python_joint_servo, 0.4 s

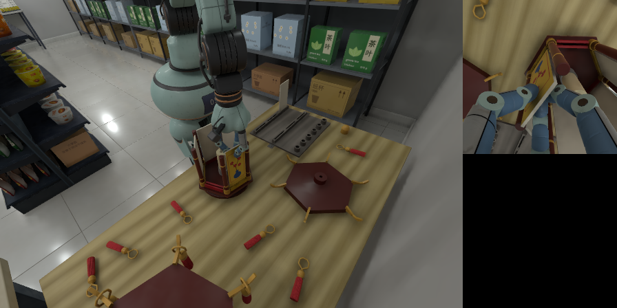R joints 35 33 111 5 31 158, 388 -271 174, 3 -2 -100, -96 28 -3, 0, tips 0 -10 147, 5 5 146, -7 4 147. Torso joints 318. Base. Camera 649 -595 562, -47 55 -69, 81 58 -8
arm.servo_j([0.603, 0.577, 1.933, 0.084, 0.540, 2.755])
arm.gripper.move(0.000)
arm.move_thumb(0.000, -0.010, 0.147)
arm.move_index(0.005, 0.005, 0.146)
arm.move_middle(-0.007, 0.004, 0.147)
torso.move(0.318)
base.move(0.000, 0.000, 0.000)

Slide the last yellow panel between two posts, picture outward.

arm.servo_j([0.596, 0.596, 1.937, 0.062, 0.511, 2.779])
arm.gripper.move(0.002)
arm.move_thumb(-0.002, 0.005, 0.139)
arm.move_index(-0.012, -0.007, 0.134)
arm.move_middle(0.007, -0.005, 0.137)
